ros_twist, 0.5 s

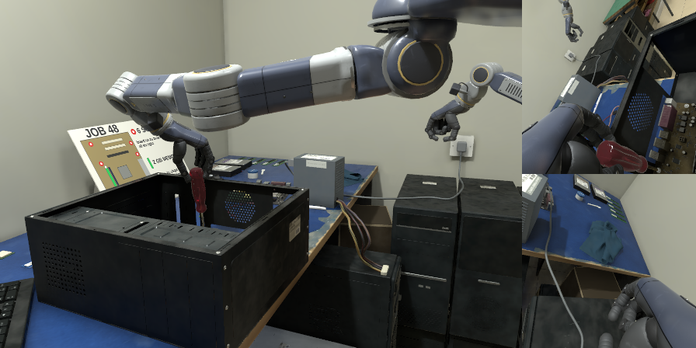R 523 -340 192, 0 0 -100, 99 17 0, 8, tips 18 31 106, 18 63 108, 7 43 74, -10 40 66, -22 39 60. L 483 460 184, 15 -11 -98, -3 99 -11, 22, tips 15 -29 124, 20 -69 125, 2 -65 125, -13 -62 121, -28 -65 109. Base. Camera -439 681 411, 90 -38 -24, -39 -92 -2

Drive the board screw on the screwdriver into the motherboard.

right_twist: {linear: {x: 0.000, y: 0.001, z: 0.000}, angular: {x: 0.00, y: 0.00, z: 0.00}}
right_gripper: {position: 0.008}
right_thumb: {thumb_x: 0.000, thumb_y: 0.000, thumb_z: 0.000}
right_index: {index_x: 0.000, index_y: 0.000, index_z: 0.000}
right_middle: {middle_x: 0.000, middle_y: 0.000, middle_z: 0.000}
right_ring: {ring_x: 0.000, ring_y: 0.000, ring_z: 0.000}
right_little: {little_x: 0.000, little_y: 0.000, little_z: 0.000}
left_twist: {linear: {x: -0.008, y: 0.005, z: 0.033}, angular: {x: -0.12, y: 0.13, z: 1.22}}
left_gripper: {position: 0.007}
left_thumb: {thumb_x: 0.000, thumb_y: 0.000, thumb_z: 0.000}
left_index: {index_x: 0.000, index_y: 0.000, index_z: 0.000}
left_middle: {middle_x: 0.000, middle_y: 0.000, middle_z: 0.000}
left_ring: {ring_x: 0.000, ring_y: 0.000, ring_z: 0.000}
left_little: {little_x: 0.000, little_y: 0.000, little_z: 0.000}
cmd_vel: {linear: {x: 0.000, y: 0.000}, angular: {z: 0.000}}
